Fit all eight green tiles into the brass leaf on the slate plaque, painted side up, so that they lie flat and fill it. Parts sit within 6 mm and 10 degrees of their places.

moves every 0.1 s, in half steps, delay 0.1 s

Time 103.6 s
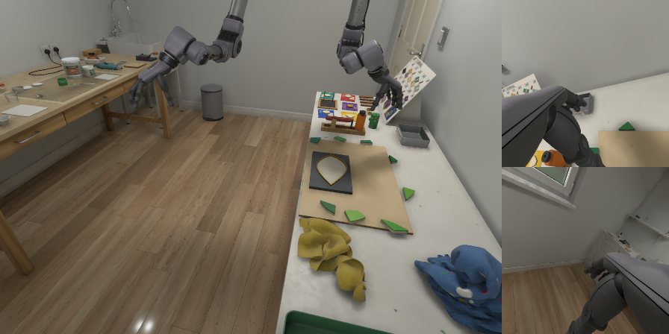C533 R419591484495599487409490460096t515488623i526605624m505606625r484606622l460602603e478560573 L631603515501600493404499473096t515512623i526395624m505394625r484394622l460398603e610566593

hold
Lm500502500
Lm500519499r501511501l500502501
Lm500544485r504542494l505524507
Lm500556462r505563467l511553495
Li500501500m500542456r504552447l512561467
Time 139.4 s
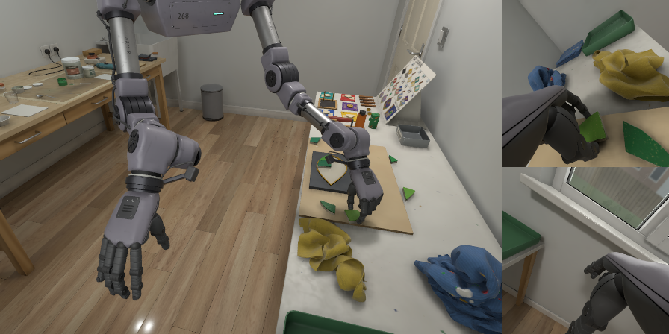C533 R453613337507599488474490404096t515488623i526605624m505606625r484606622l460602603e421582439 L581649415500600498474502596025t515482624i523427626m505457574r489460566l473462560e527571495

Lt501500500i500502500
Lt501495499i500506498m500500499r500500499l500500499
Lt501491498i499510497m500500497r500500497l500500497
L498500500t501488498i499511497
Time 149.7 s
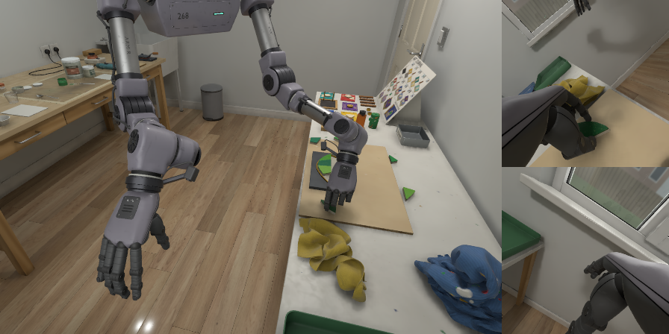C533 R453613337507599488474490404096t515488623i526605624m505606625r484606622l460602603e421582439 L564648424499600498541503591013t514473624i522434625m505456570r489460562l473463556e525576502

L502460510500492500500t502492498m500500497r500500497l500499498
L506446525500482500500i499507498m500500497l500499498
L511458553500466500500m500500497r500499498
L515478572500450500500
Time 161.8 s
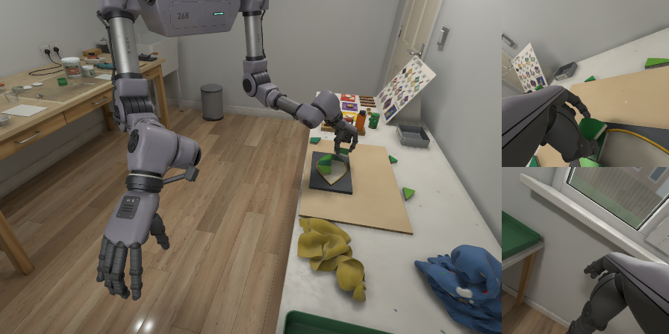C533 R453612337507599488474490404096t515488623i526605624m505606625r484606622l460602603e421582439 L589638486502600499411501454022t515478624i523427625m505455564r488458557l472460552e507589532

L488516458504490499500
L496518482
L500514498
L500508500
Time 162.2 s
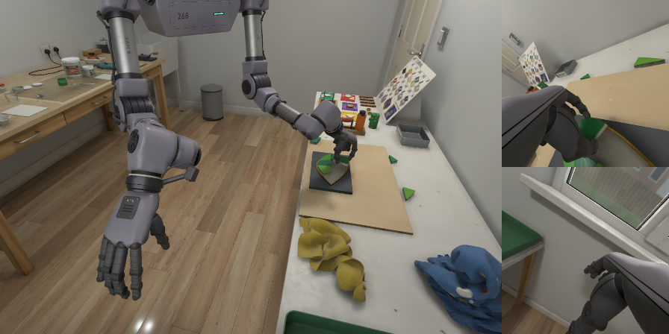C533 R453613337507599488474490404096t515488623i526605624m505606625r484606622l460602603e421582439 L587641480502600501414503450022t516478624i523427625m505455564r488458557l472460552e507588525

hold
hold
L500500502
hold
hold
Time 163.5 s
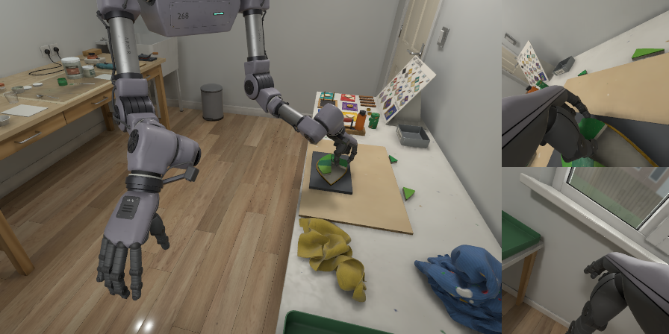C533 R453613337507599488474490404096t515488623i526605624m505606625r484606622l460602603e421582439 L587644480497600505414500450022t515478624i523427625m505455564r488458557l472460552e509587523

L497506505
L495506505501500498500
L496506501503500495500
L496506499504500491500
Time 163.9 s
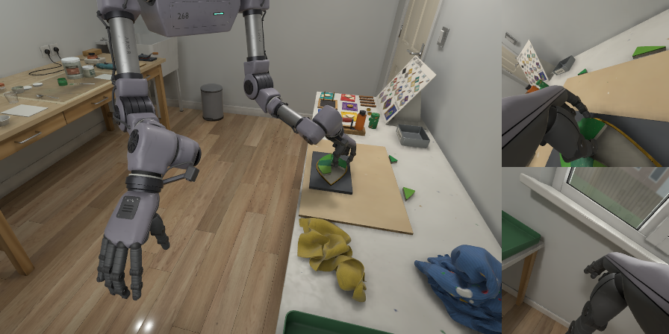C533 R453613337507599488474490404096t515488623i526605624m505606625r484606622l460602603e421582439 L586645481499600506414502450022t515478624i523427625m505455564r488458557l472460552e508587523

L498504499504500491500
L500502502
hold
L500500502500500498500
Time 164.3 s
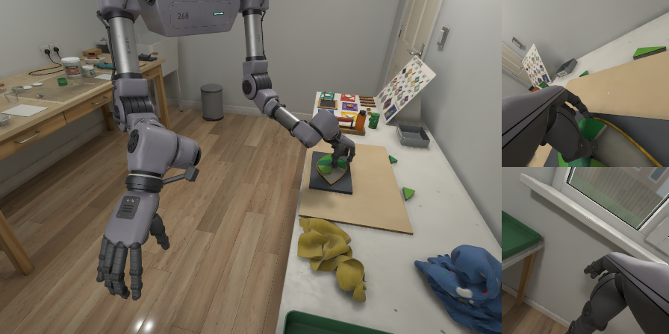C533 R453613337507599488474490404096t515488623i526605624m505606625r484606622l460602603e421582439 L586646481503600508414506450022t515478624i523427625m505455564r488458557l472460552e507587523

Lt501495500i500504500
Lt500498500i500501500
Lt500501500i500499500
hold
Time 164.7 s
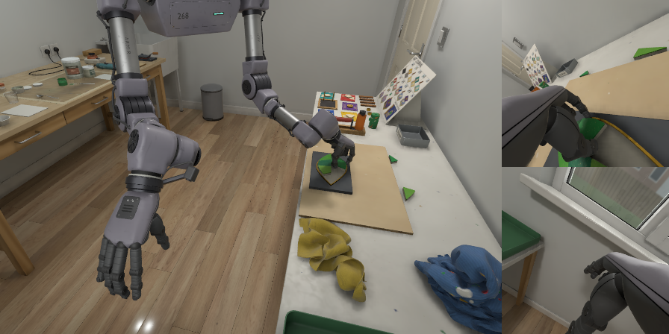C533 R453613337507599488474490404096t515488623i526605624m505606625r484606622l460602603e421582439 L586646481504600507414507450023t515479624i523426625m505455564r488458557l472460552e507587523

Lt500501500i500499500
Lt500501500
Li500499500
Lt500503500m500500502r500501502l500501502
Lm500501505r500501505l500501504
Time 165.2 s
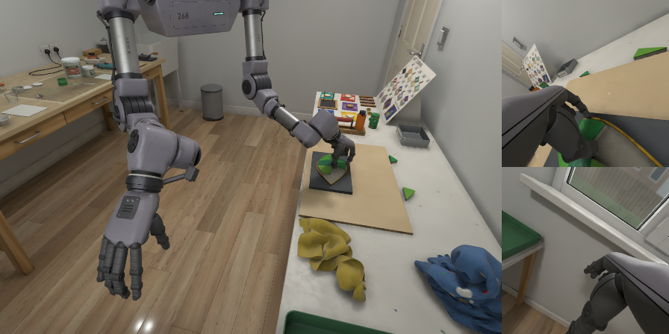C533 R453613337507599488474490404096t515488623i526605624m505606625r484606622l460602603e421582439 L586646481504600507414507450025t515480624i523425625m505455564r488458557l472460552e507587523

Lm500500506r500502506l500501504
Lm500500506r500501506l500501505
Lm500500505l500501504
Lr500500503
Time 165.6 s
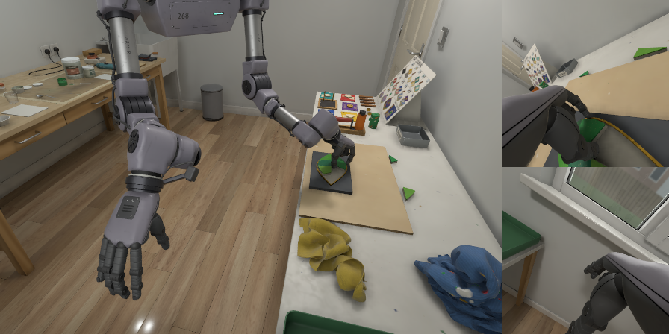C533 R453613337507599488474490404096t515488623i526605624m505606625r484606622l460602603e421582439 L586646481504600507414507450027t515483624i523425625m505456572r489460564l473462558e507587523

Lm500501502
L500496500m500500501
L500490500m500500501l500500501
L500484500
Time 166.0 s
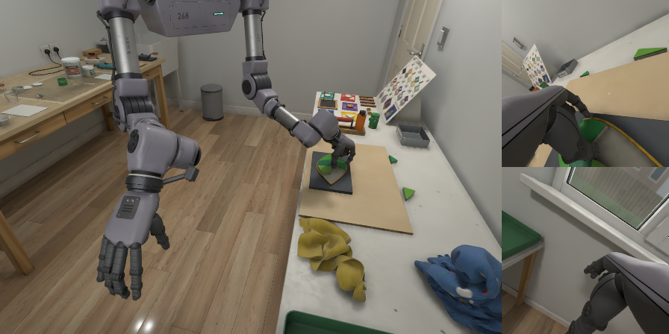C533 R453613337507599488474490404096t515488623i526605624m505606625r484606622l460602603e421582439 L586645481504600507414507450027t515483624i523425625m505456574r489460566l473462559e506587523

L500480500t500501500i500499500
L500482500
L499486504
L494482520500508500500
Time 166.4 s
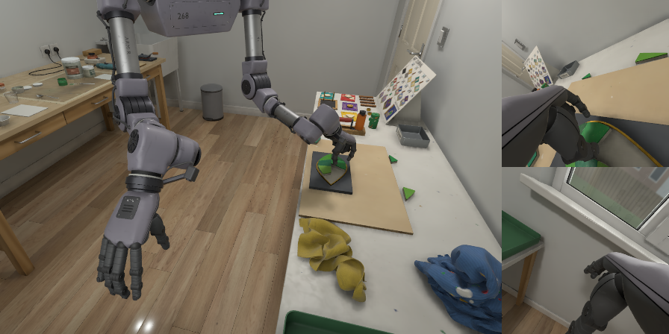C533 R453613337507599488474490404096t515488623i526605624m505606625r484606622l460602603e421582439 L586641481504600507414507450028t514483624i523424625m505456574r489460566l473462560e506587523

L490476544500518500500
L483480574498528500500
L478488598497536503500
L475494611497542503500
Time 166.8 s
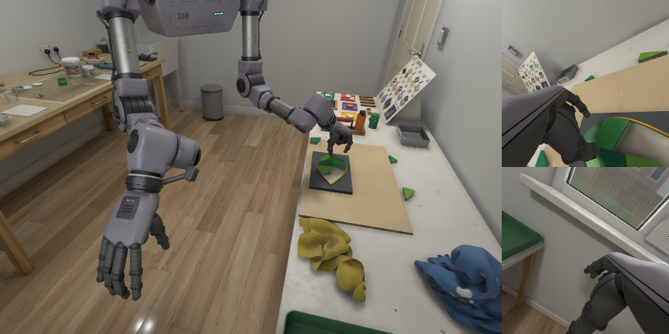C533 R453612337507599488474491404096t515488623i526605624m505606625r484606622l460602603e421582439 L583637495504600505406506467028t514483624i523424625m505456574r489460566l473462560e499589542

L474498615496544501500
L474500615496546501500
L476502613499546502500
L475508611499544502500
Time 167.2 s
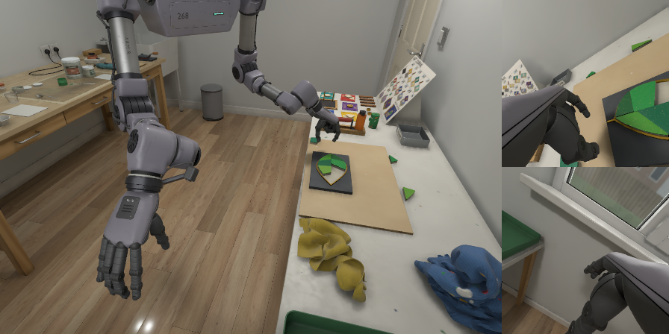C533 R453613337507599488474491404096t515488623i526605624m505606625r484606622l460602603e421582439 L577637519504600502400504501028t514483624i523424625m505456574r489460566l473462560e496581579

L477516600497538503500
L481524576497530503500
L487526550499520502500
L494520526500510502500
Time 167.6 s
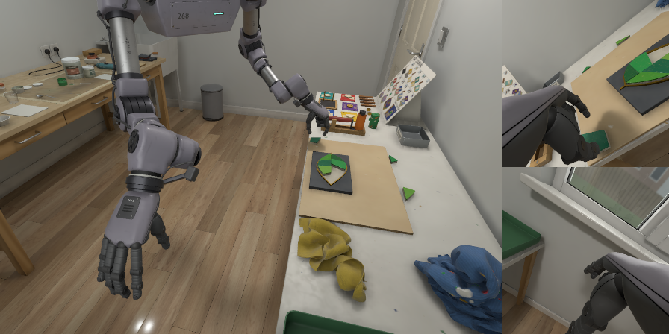C533 R454613337507599489474491404096t515488623i526605624m505606625r484606622l460602603e421582439 L573641536503600499403503523028t514483624i523424625m505456574r489460566l473462560e502564603

L498512509
L500506500500500500500
L500502500
hold
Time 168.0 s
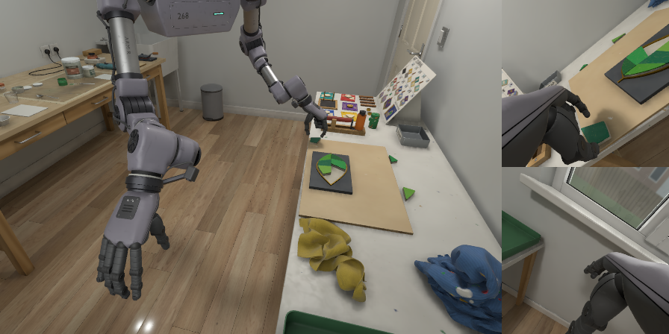C533 R453613337507599488474490404096t515488623i526605624m505606625r484606622l460602603e421582439 L573643537502600499403502524028t514483624i523424625m505456574r489460566l473462560e502563603

hold
hold
L502508500
L502514501
L500520500
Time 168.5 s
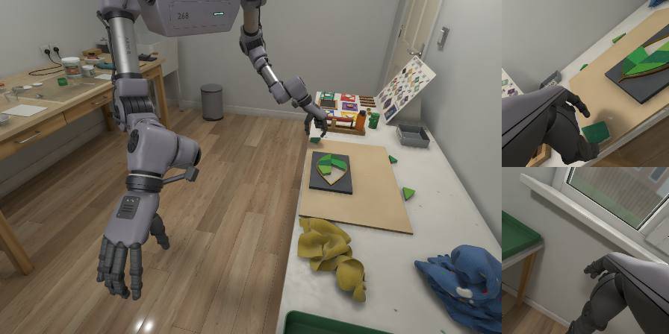C533 R453613337507599488474490404096t515488623i526605624m505606625r484606622l460602603e421582439 L573644537502600500403502524028t514483624i523424625m505456574r489460566l473462560e502564603

L500522500
L500522500
L500516500t501498500i500501500
L500510500t501495500i500504500
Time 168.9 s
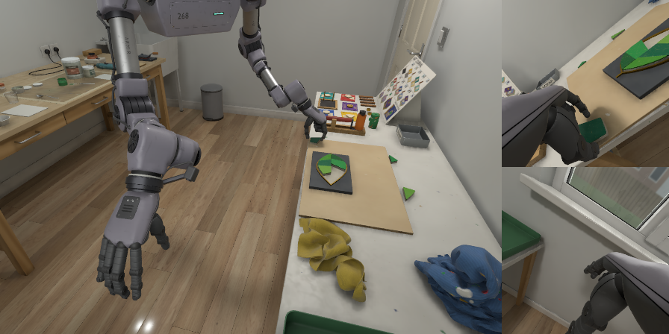C533 R453613337507599488474490404096t515488623i526605624m505606625r484606622l460602603e421582439 L573648537502600500403502524028t514483624i523424625m505456574r489460566l473462560e500567600

L500506500
Lt500495500i500504500
Lt500496500i500504500
Lt500496500
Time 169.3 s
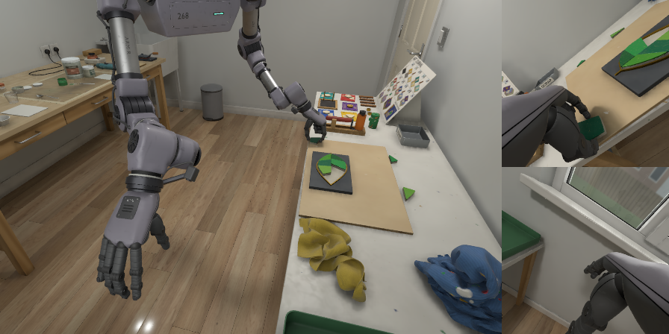C533 R453613337507599488474490404096t515488623i526605624m505606625r484606622l460602603e421582439 L573649537502600500403502524021t515478624i523428625m505456574r489460566l473462560e500567600

Lt500499500i500501500
Lt500497499i500503499l500500499
Lt500492498i499507498m500500497r500500498l500500498
Lt501489498i499510498r500500497l500500497
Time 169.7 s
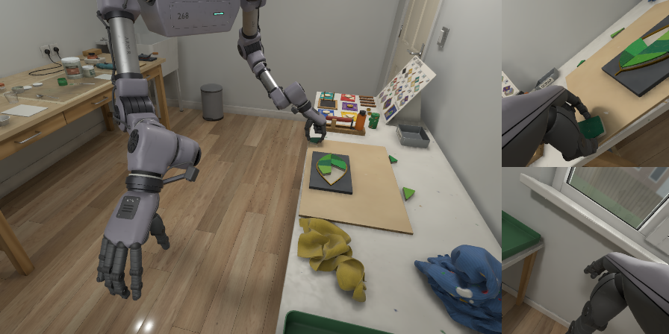C533 R453613337507599488474490404096t515488623i526605624m505606625r484606622l460602603e421582439 L573649537502600499403502524019t515477624i523430625m505456574r489460566l473462559e500567600

L500496500t501491499i499508499m500500497
L500490500m500500497r500500497l500500498
L502482500t501493499i499507499m500500497r500500497l500500498
L501474498m500500497l500500498
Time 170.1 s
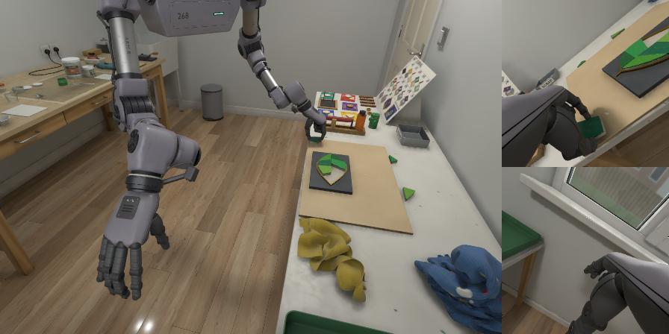C533 R453613337507599488474490404096t515488623i526605624m505606625r484606622l460602603e421582439 L573648537502600499403502524018t514476624i523430625m505456569r489460562l473462556e501566601

L502458489500494500500m500500497r500500497l500500498
L502448475500484500500t502494498m500500497l500499498
L507458445500468500500m500500497r500499497l500499498
L511476417500454500500
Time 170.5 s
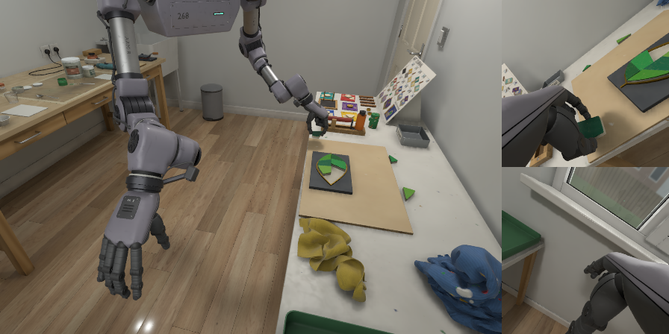C533 R454613338507599488474491404096t515488623i526605624m505606625r484606622l460602603e421582439 L574638532502600500401502512018t515476624i523430626m505456566r489460559l473461553e500569597

L511492399500444500500
L511498392502438500500t501494499i500506498m500499499r500498499l500499499
L513502390502440500500
L513502390500440500500
